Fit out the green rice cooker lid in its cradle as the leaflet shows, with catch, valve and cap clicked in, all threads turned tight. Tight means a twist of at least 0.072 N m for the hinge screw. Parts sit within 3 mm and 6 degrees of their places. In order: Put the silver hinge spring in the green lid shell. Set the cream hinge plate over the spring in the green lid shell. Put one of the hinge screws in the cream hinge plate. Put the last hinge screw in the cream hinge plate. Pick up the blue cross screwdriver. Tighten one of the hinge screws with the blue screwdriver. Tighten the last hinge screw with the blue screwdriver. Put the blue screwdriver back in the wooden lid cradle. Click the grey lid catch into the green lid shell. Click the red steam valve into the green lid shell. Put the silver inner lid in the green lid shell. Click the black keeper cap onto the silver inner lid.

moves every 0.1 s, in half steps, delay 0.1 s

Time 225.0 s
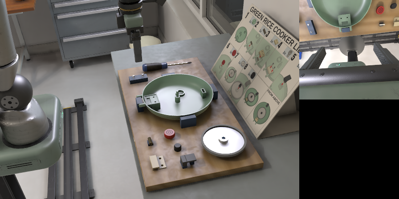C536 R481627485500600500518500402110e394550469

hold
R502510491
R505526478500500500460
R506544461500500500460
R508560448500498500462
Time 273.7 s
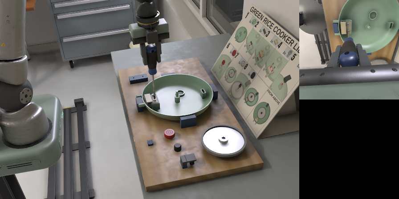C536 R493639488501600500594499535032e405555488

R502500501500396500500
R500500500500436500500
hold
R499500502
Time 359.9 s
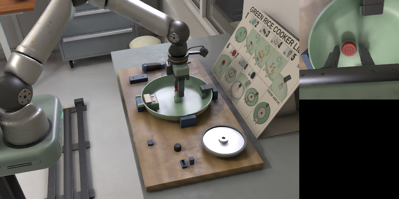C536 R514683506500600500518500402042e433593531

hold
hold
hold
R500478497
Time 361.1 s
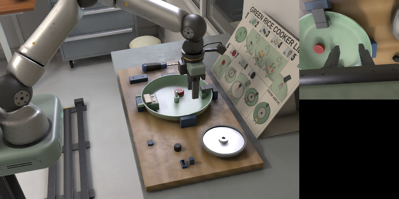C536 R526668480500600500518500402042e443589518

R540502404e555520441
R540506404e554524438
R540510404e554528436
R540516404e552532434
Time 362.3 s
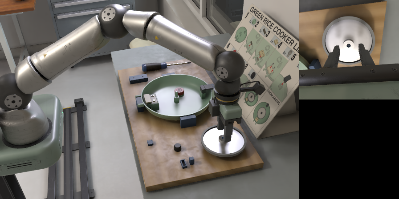C536 R543675440500600500518500402042e468603489

R500522503
R499526502
R500522500
R501514498
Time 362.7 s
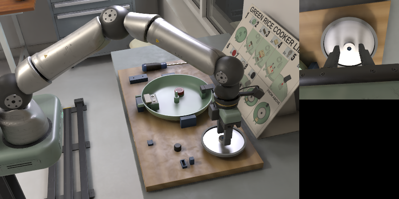C536 R543680440500600500518500402042e469604489

hold
hold
R500500500500500500477
hold
hold
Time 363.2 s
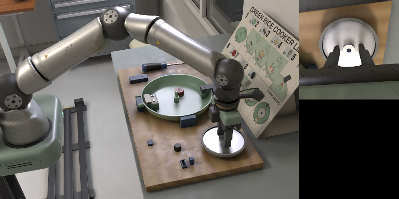C536 R543681440500600500518500402040e469605489

hold
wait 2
R498480499500500500490
R496460505
R487452523
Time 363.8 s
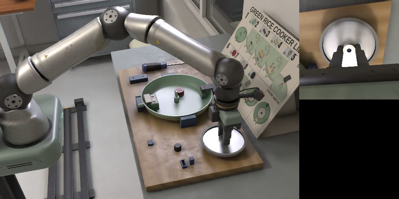C536 R543679440500600500518500402027e469604489

R477454545e470466538
R465462564e461466556
R457474576e453464562
R454484584e447466563
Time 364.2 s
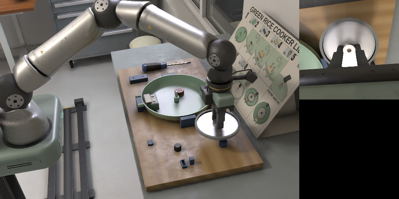C536 R538670449500600500518500402027e462597497

R454490584e446470562
R454494584e445472556
R452496582e445476553
R451500584e442480551
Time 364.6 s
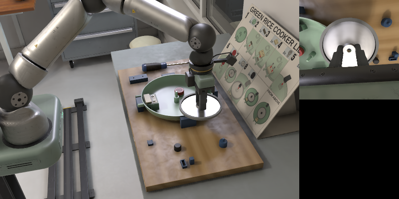C536 R527667467500600500518500402027e450590510

R453504585e443482546
R455508582e445486543
R458514579e450492540
R468518559e464498530
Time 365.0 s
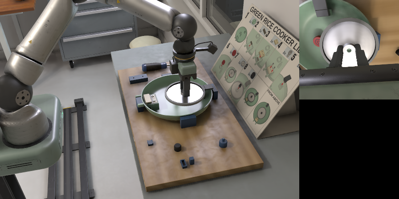C536 R517668486500600500518500402027e436586521

R479520537e478504521
R491514518
hold
hold
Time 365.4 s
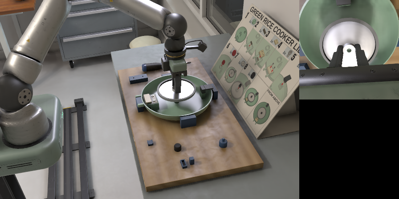C536 R511672496500600500518500402027e431586526

hold
R500506500
R500516500
R500522500
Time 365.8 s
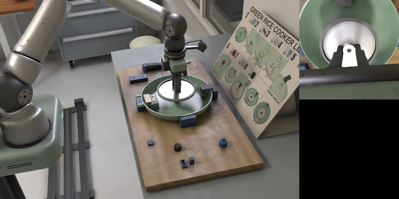C536 R511672496500600500518500402027e431586526

R500524500
R500522500
R500518500
R500510500
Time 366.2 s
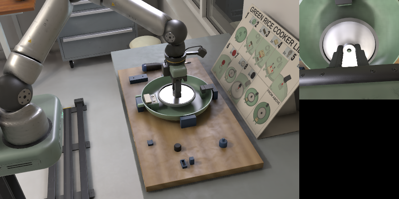C536 R512677496500600500518500402027e432588527

hold
hold
R500502500500498500510
R500502500500498500509
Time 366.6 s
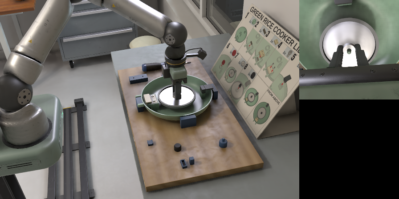C536 R512679496500600500518500402027e433588527

hold
hold
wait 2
R500478497
R500460490e491486493
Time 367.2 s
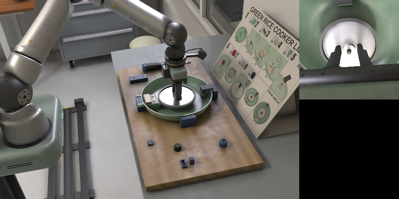C536 R512679496500600500519500402036e433588527

R498458460e500482484
R496468428e511480470
R494482408e520482462
R495494404e527488460
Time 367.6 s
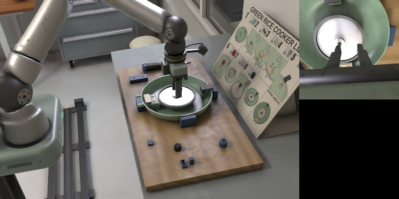C536 R511671487500600500519500402036e433584523

R496504402e532494459
R494510401e536498457
R494514401e538500456
R495516404e539504454
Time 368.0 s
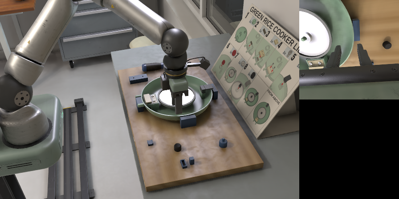C536 R510671465500600500519500402036e440582513

R495522407e540510453
R496526412e542512454
R496528431e534514463
R498528455e526514474
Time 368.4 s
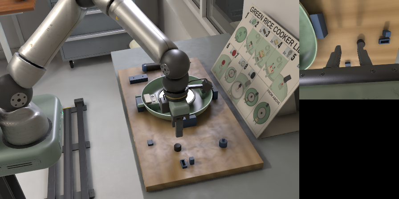C536 R509676444500600500519500402036e449584503

R499516479e513508487
Re504502498
hold
hold
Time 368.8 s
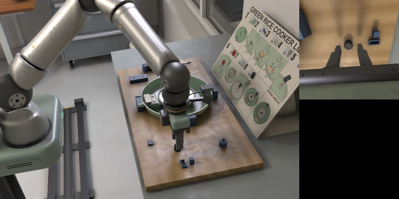C536 R509679438500600500519500402036e453586499

R500512500
R500522503
R500526503
R500522500
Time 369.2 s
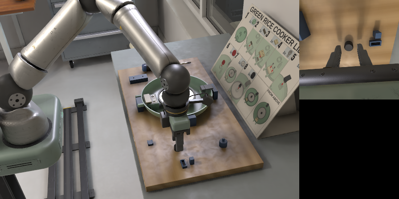C536 R509682438500600500519500402036e453587500

R500514500
hold
hold
R500498500500500500471
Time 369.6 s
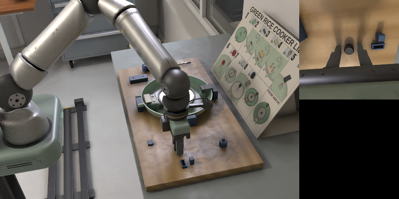C536 R509685438500600500519500402036e454588499

hold
R500500500
hold
hold
